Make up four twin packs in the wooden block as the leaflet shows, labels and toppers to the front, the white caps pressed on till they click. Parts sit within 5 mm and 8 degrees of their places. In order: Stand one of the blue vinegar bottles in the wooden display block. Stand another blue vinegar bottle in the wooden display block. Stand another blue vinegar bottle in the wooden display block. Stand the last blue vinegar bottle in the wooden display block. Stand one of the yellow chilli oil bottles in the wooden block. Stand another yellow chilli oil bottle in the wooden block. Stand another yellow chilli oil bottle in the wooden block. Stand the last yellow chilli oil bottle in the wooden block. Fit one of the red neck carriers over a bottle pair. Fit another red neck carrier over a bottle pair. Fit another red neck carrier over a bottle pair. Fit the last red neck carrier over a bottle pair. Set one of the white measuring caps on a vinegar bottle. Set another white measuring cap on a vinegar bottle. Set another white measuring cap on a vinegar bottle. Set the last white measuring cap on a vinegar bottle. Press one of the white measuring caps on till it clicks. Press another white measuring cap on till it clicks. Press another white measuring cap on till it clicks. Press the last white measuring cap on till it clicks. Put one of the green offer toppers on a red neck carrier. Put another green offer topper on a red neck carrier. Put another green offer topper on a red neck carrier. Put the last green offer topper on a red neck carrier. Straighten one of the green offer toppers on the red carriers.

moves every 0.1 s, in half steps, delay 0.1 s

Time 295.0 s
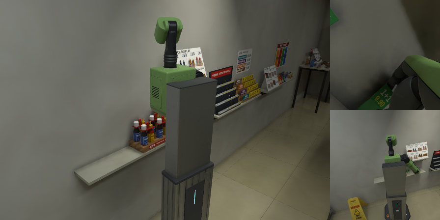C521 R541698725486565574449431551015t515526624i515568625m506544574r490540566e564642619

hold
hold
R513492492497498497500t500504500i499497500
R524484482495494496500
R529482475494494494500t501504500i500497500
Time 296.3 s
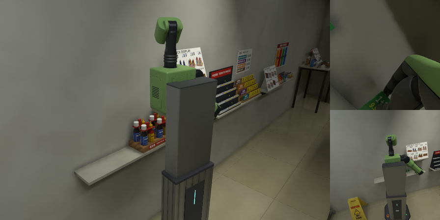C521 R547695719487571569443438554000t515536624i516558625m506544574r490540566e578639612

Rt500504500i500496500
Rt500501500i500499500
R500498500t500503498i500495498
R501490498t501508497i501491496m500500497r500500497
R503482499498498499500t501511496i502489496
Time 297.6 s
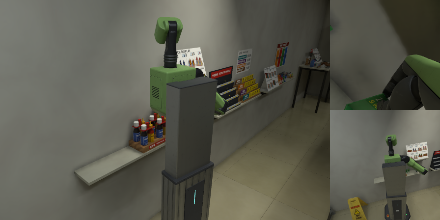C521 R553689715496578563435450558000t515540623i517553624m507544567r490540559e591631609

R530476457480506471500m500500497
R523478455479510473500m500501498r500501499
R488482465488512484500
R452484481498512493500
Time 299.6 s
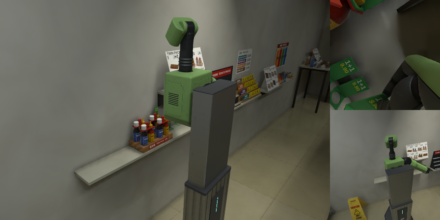C521 R523680687507583556419472551000t515540623i517553625m507545563r489543555e596623606

B455498554
B467498540
R497502503 B480499526
hold
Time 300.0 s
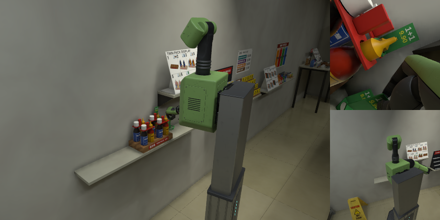C521 R512680672497582557412471537000t515540623i517553625m507545563r489543555e596623604

R499502504
hold
hold
R503498497500500500500
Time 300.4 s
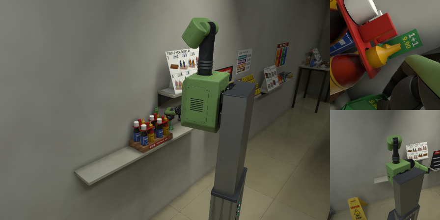C521 R510681671497583556411472536000t515540623i517553625m507545563r489543555e596623604

hold
R500500500
hold
hold
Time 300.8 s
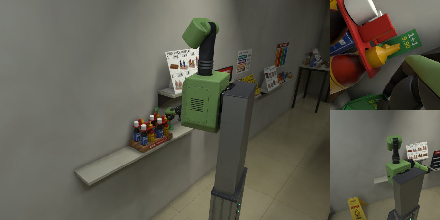C521 R511680671497583556411472536000t515540623i517553625m507545563r489543555e596623604

hold
R505496491496508499500
R511492483493518499500
R514486475490528496500
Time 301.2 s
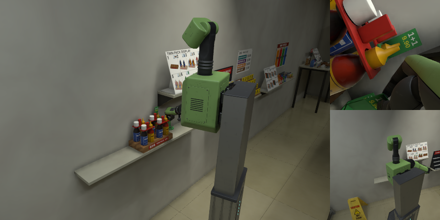C521 R512680670499584555413473540000t515540623i517553625m507545563r489543555e597623604

R518482468490534496500
R521478459490536496500
R520474451491538498500
R516470447491538498500
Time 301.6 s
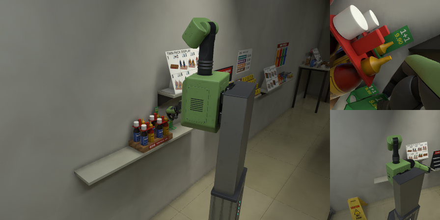C521 R516676662513587547424478562000t515540623i517553625m507545563r489543555e597621605

R509464443494534497500
R497454443494530497500
R483440447494528497500
R467424456496520496500
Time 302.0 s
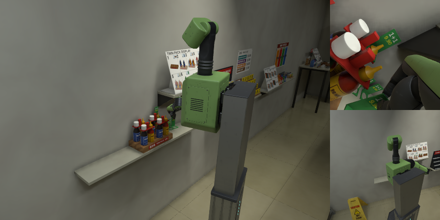C521 R517668651524589539441482579000t515540623i517553625m507545563r489543555e595625603

R455408470497512497500
R448400488500504497500
R446404505503496497500
R452434526507486495500
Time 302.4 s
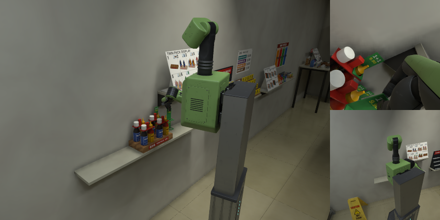C521 R508649645528589536447484583000t515540623i517553625m507545563r489543555e579635603

R459470542513478495500
R475502539511478494500
R487518529507484495500
R495518514503492497500
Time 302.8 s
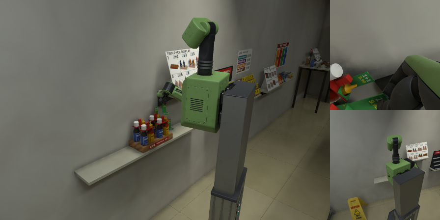C521 R500643653526585545435481574000t515540623i517553625m507545563r489543555e571635605

hold
hold
hold
R500508500500498500500
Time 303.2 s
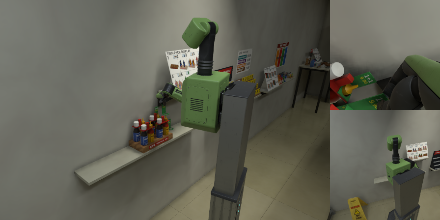C521 R500645654526585546433481572000t515540623i517553625m507545563r489543555e572635604

R500518500
R500526500499498501500
R500528500497498503500
R500530500497498503500
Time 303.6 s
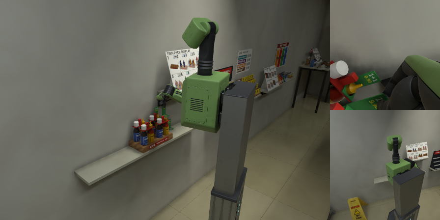C521 R500649654525585546432481571000t515540623i517553625m507545563r489543555e573636604

R500530500497498503500
R501530501497500503500
R501526501497500503500
R500516500
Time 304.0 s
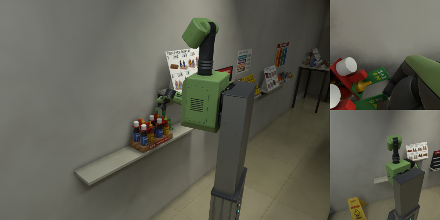C521 R500655655523587544432481571000t515540623i517553625m507545563r489543555e576637602

hold
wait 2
Rt501505499i501496499
R500500500t499500500i500499500
Rt500498500i500501500
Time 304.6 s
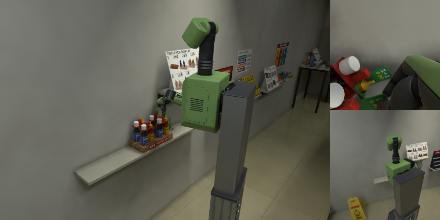C521 R500657655522587544432481571000t515540624i517553625m507545563r489543555e576637601

R500502500t500497500i500503500
Rt500497500i499504500
Rt500492500i499510500m500500502r500499502
Rm500497504r501498506
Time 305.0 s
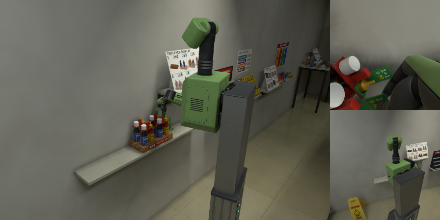C521 R500657655522587544432481571000t515537624i517555625m507545562r489543555e576637601

R499496499t500494500i499507500m500499507r501498508
R499478499501502499500i499504500m500500504r501498506
R497460497504502498500t500498500m500500503r500499505
R490450499509498505500m499501504
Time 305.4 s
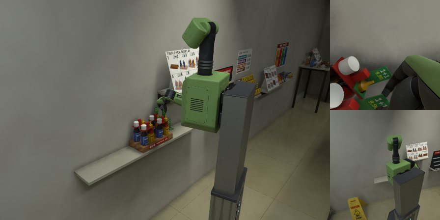C521 R500655654523587544432481571009t515530624i515564625m507543568r490541563e576637602

R480448501512494514500
R479454500514490521500m500501504
R484462496513488528500
R501480487506494529500m500500502
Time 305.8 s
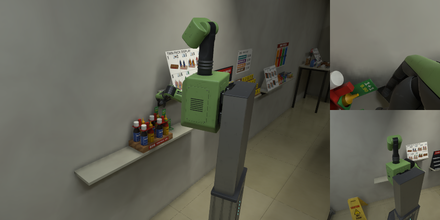C521 R496645655514585551432471567011t515529624i515566625m506544572r490540566e577633605

R517498478496502529500
R531520469486510525500
R538538464480516522500
R541554464475522518500
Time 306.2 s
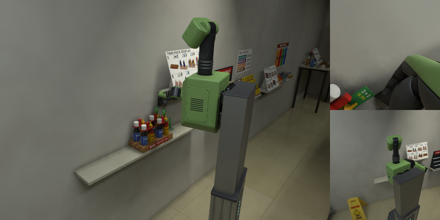C521 R499644651497587550439458568011t515528624i515566625m506544574r490540566e589622609

R542562465475524515500
R542564465474524514500
R541560467477524514500
R534552472481522509500
